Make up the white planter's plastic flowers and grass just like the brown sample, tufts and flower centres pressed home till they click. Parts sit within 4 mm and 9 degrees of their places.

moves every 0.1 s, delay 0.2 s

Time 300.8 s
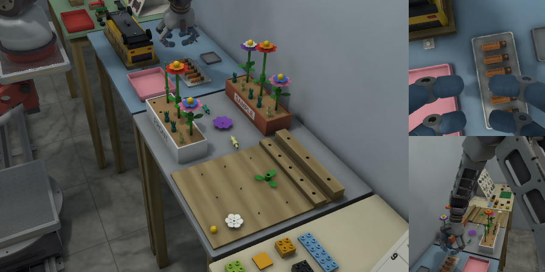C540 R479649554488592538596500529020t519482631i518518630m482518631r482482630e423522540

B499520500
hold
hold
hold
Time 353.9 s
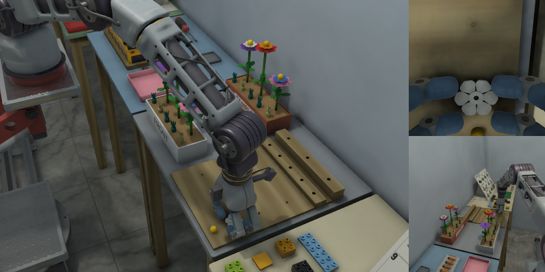C540 R517680390500600500541500409028t518477630i518521629m482521629r482479629e453574446

Rt500501500i500500501m500500501r500500501
Rt500504501i500495501m500495501r500505501
Rt500506500i500491500m500491500r500509500
Ri500495500m500495500r500505500
Rt500503500i500495500m500495500r500505500
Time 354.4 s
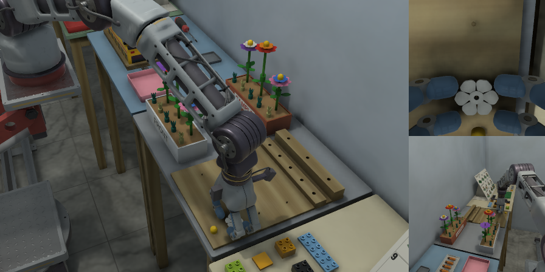C540 R517680390500600500541500409028t518478630i518522630m482522630r482478630e453574446

Rt500498500i500499500m500499500r500501500
Rt500500499i500496498m500497499r500504499
Rt500501498i500495497m500496497r500504497
R500499500
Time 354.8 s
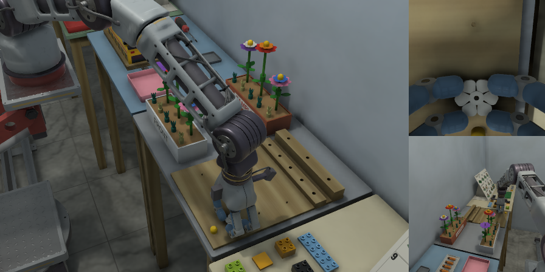C540 R517680390500600500541500409020t518481631i518517631m482516630r482484631e453574446

R500493500m500497499r500503498
R500486500r500503499
R500483500
R500485500
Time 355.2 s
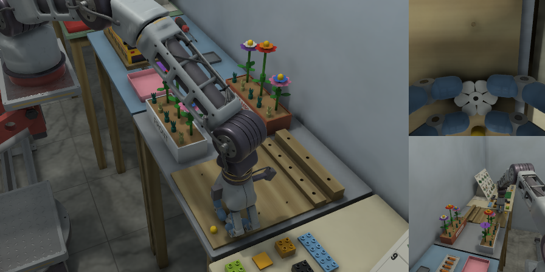C540 R517679390500600500541500409019t518481630i518516630m482514629r482485629e453574446

R500491500
hold
hold
R497495508500502500500
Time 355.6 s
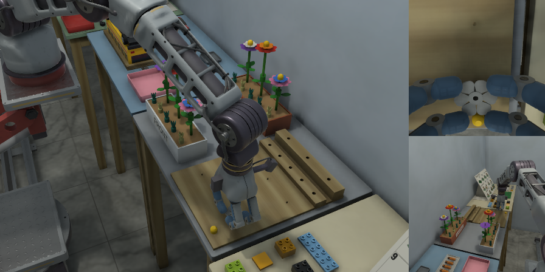C540 R517673390500600500541500409019t518481630i518516630m482514630r482485630e452570447

R492488517500504500500
R485479528500507500500
R480473537500509501500
R477467546500511501500
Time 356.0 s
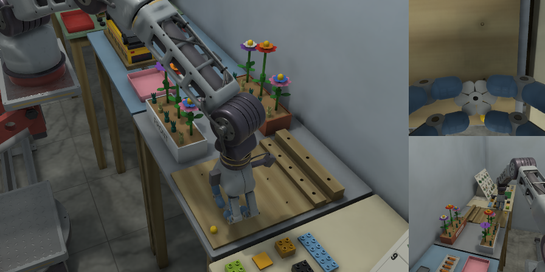C540 R515670395500600500538500407019t518481630i518516630m482514630r482485630e450560451

R476465550500512500500
R475464550501513500500
R475464550501513501500
R475464550501514501500
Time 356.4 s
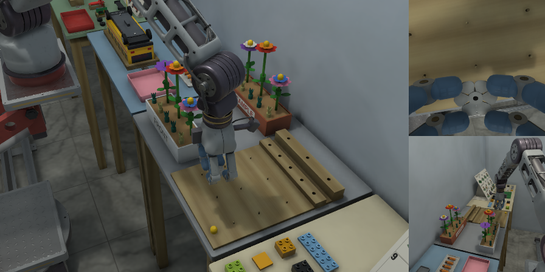C540 R507658412501600499524499403019t518481630i518516630m482514630r482485630e444542461

R476463551501514501500
R477463550501514501500
R477463550500514501500
R477464551500514501500
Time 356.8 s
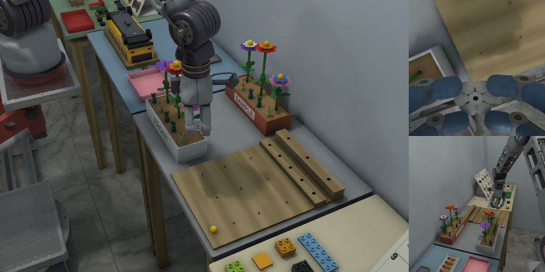C540 R496642433501600500505500400019t518481630i518516630m482514630r482485630e433523476

R477466552501515500500
R477470554501518500500
R477476557501521501500
R478487560501523501500
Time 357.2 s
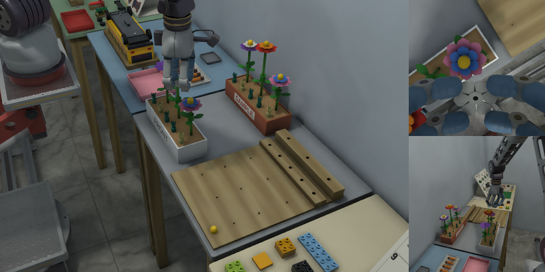C540 R485626457501600499480499402019t518481630i518516630m482514630r482485630e413508495

R479497560501523501500
R481512554500518501500
R484523544500512501500
R489524531501507500500r500503499
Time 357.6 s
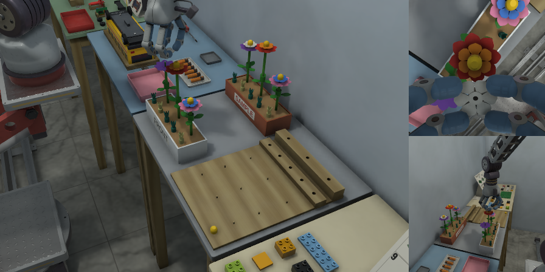C540 R477621480500600499453500412019t518481630i518516630m482514630r482485630e404504504

R492517519501504500500m500498498
R496509509
hold
hold
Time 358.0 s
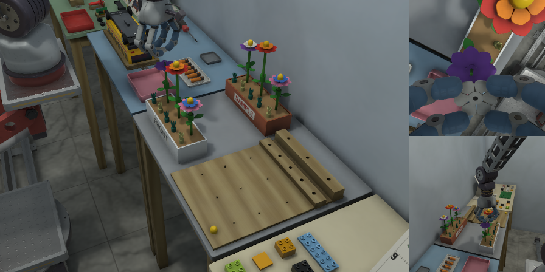C540 R472630494500600499442499418019t518481630i518516630m482514630r482485630e403503508

hold
R506505496501500500500
R511509493502500499500
R510511494
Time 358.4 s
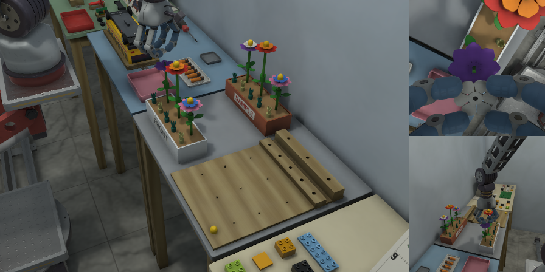C540 R472631495500600500442500418019t518481630i518516630m482514629r482485630e404503508

R505508497
R502508499
R501507500
hold
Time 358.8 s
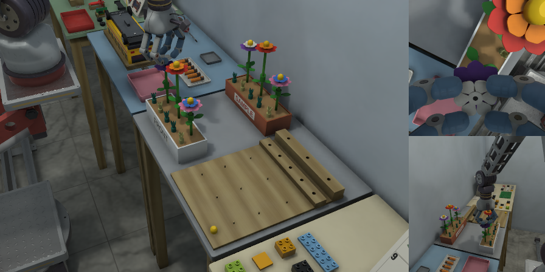C540 R475635493501600501442501418019t518481630i518516630m482514629r482485630e410505506

R500501500
hold
hold
R500504500
R500506500
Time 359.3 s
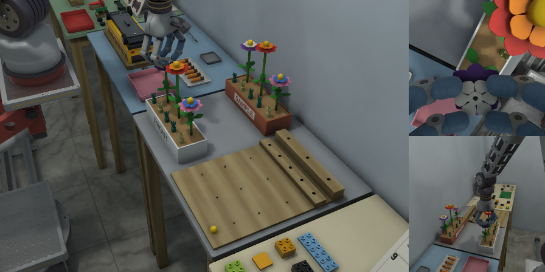C540 R475636493501600501442501418019t518481630i518516630m482514629r482485630e410506506

R500505500
hold
hold
hold
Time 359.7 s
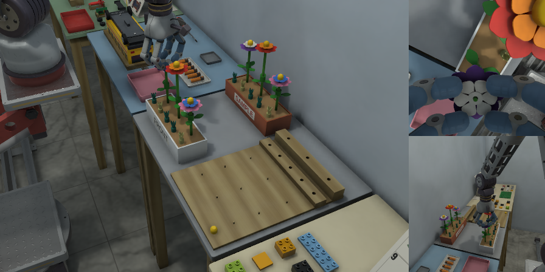C540 R475638493501600501442501418019t518481630i518516630m482514629r482485630e412506505

Rt500501499i500498499m500499499r500501499
Rt500499500i500499500m500501500r500501500
Ri500501500r500499500
Rt500499500
Rt500499500i500502500m500502500r500498500
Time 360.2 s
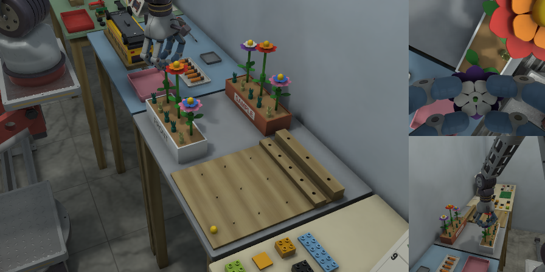C540 R475638493501600501442501418019t518480630i518516630m482514629r482485630e412506505

Rt500498500i500502500r500498500
Rt500497500i500504500m500505500r500495500
Rt500499501m500505501
Ri500503501r500497501
